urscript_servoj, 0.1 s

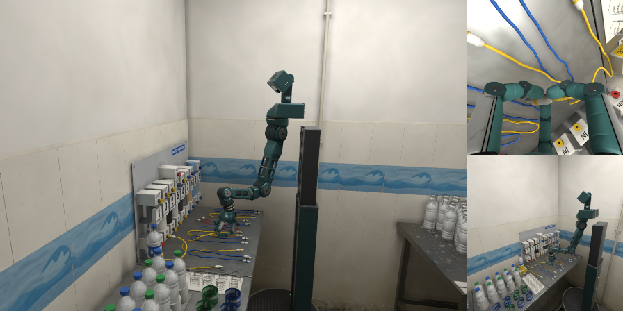R joints -40 11 91 12 -113 25, 378 268 94, 37 23 -90, 88 24 42, 11, tips 0 -11 135, 10 6 135, -17 10 137. Torso joints 827. Base. Camera 140 1747 849, 11 -97 -20, -99 -11 1
servoj([-0.7019, 0.1861, 1.5896, 0.2151, -1.9776, 0.4318])
rq_move(236)
set_thumb([0.000, -0.011, 0.135])
set_index([0.010, 0.006, 0.135])
set_middle([-0.017, 0.010, 0.137])
set_torso([0.827])
set_base([0.000, 0.000, 0.0000])

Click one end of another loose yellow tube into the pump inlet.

servoj([-0.7070, 0.2026, 1.5625, 0.0294, -1.9644, 0.1199])
rq_move(254)
set_thumb([0.000, -0.002, 0.127])
set_index([-0.005, -0.002, 0.123])
set_middle([0.004, -0.002, 0.122])
set_base([0.000, 0.000, 0.0002])
